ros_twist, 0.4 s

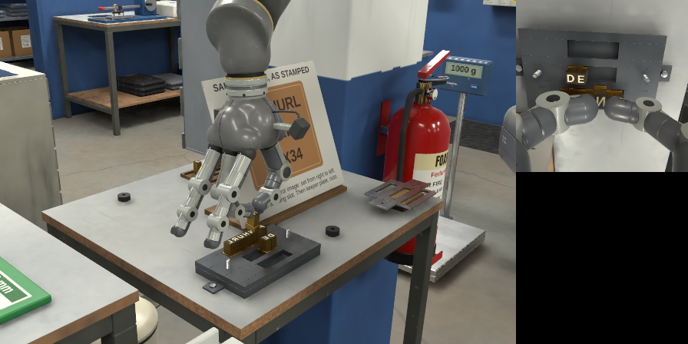R 517 -5 90, -7 7 -100, 58 81 2, 4, tips 0 -16 158, 30 110 168, 0 12 161, -30 116 164. Base. Camera 418 760 446, 11 -93 -35, -99 -12 1

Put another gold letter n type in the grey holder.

twist: {linear: {x: -0.025, y: -0.002, z: -0.080}, angular: {x: 0.00, y: -0.01, z: 0.00}}
gripper: {position: 0.000}
thumb: {thumb_x: 0.000, thumb_y: 0.000, thumb_z: 0.000}
index: {index_x: 0.000, index_y: 0.000, index_z: 0.000}
middle: {middle_x: 0.000, middle_y: 0.000, middle_z: 0.000}
ring: {ring_x: 0.000, ring_y: 0.000, ring_z: 0.000}
cmd_vel: {linear: {x: 0.000, y: 0.000}, angular: {z: 0.000}}
